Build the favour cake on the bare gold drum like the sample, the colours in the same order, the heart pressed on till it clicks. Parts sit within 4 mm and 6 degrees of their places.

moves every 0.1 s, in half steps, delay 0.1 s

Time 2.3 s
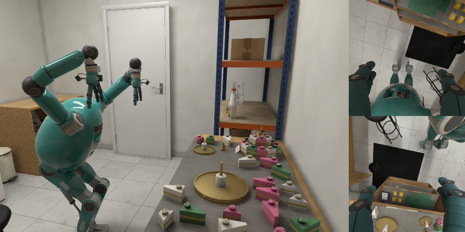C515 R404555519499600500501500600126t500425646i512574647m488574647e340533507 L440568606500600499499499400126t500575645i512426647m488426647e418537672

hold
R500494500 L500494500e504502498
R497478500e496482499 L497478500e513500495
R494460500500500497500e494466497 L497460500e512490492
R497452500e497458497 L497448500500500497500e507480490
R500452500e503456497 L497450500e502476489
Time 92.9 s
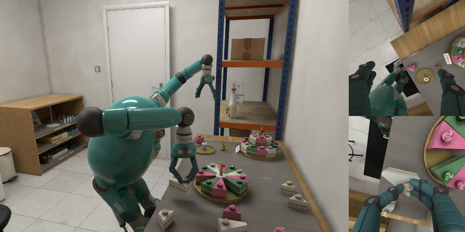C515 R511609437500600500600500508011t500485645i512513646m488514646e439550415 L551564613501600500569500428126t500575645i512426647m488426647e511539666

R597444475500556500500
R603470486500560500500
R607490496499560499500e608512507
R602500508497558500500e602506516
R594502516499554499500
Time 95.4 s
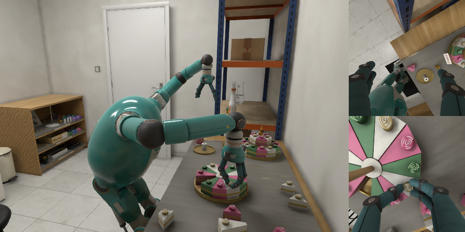C515 R554617440498600498573500432011t500486645i512513646m488514646e484561418 L551564613501600500569500428126t500575645i512426647m488426647e511539666

hold
Rt500504499i500498500m500496499
Rt500499500i500499500m500499500
Rt500498500i500501500m500501500
R501502499t500497500i500503500m500503500
R500500500t500496500i500504500m500504500
R500496500t500491500i500509500m500509500
R500488500t500488500i500510500m500511500
R500480497t500492500m500508500
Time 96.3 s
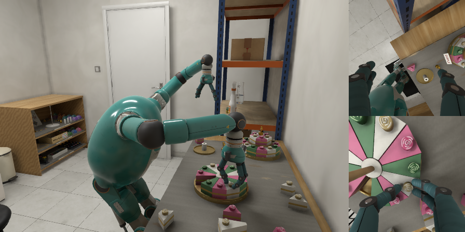C515 R554617440498600498573500432024t500478645i512520646m488520647e484561418 L551564613501600500569500428126t500575645i512426647m488426647e511539666

R497476489500498500500m500504500
R492476476500494500500
R483484454500488500500
R476494432503482500500
R470500409503476500500e453490486
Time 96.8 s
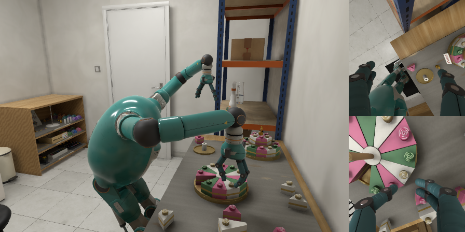C515 R551611432498600498578500437036t500472645i512526646m488526647e481559417 L551564613501600500569500428126t500575645i512426647m488426647e511539666

R465500397500472500500
R464500392499472499500
R464504392501472499500
R470510403501474499500
R473516420500478500500
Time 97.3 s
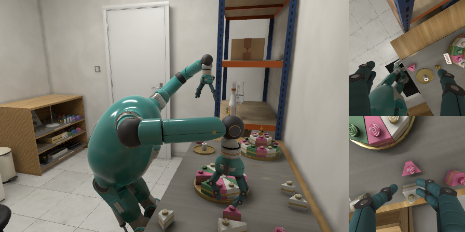C515 R542612404499600500591500458036t500472645i512526646m488526647e469558413 L551564613501600500569500428126t500575645i512426647m488426647e511539666

R482518445499484501500
R490518466500490500500
R497512486
hold
hold
